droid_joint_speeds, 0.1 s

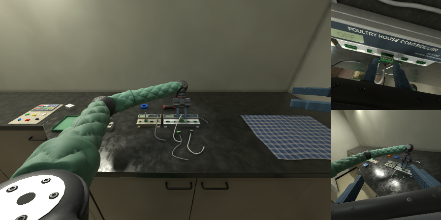R joints 48 24 -18 125 -84 72 -10, 629 -21 382, 5 98 -17, 100 -6 -2, 110. L joints 73 55 -72 80 114 -109 -113, 781 426 57, -49 -37 -78, 61 -79 -1, 35. Torso joints 616. Camera 135 58 539, 68 53 -50, 61 -79 0

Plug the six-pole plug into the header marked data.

[0.00, 0.00, 0.00, 0.00, 0.00, 0.00, 0.00, 0.00, 0.00, 0.00, 0.00, 0.01, 0.00, 0.00, 0.01, 0.68, 0.000]
